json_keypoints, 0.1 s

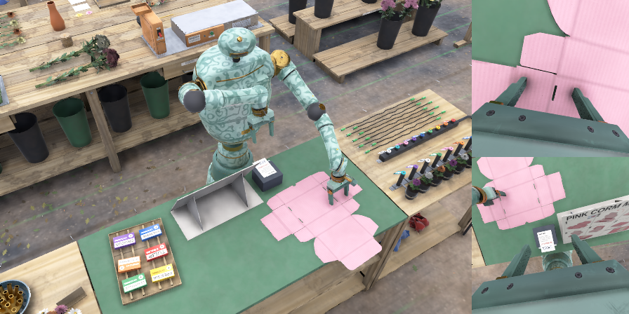R 372 -51 356, 26 0 -97, 0 -100 0, 80. L 642 236 17, 27 1 -96, 6 -100 0, 90. Base. Camera 1448 -808 1632, -59 34 -73, 50 86 -1
{"right": {"points": [340.8, -51.0, 472.0, 371.9, -1.1, 356.1, 371.4, -101.1, 356.0]}, "left": {"points": [609.9, 234.8, 132.6, 645.4, 181.6, 17.1, 638.9, 291.4, 16.9]}, "base": [0.0, 0.0, 0.000]}

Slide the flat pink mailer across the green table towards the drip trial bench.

{"right": {"points": [343.0, -50.7, 471.3, 373.8, -0.8, 355.3, 373.3, -100.8, 355.3]}, "left": {"points": [607.4, 238.8, 126.7, 642.8, 185.5, 11.3, 635.3, 295.1, 10.6]}, "base": [0.1, 0.0, 0.000]}
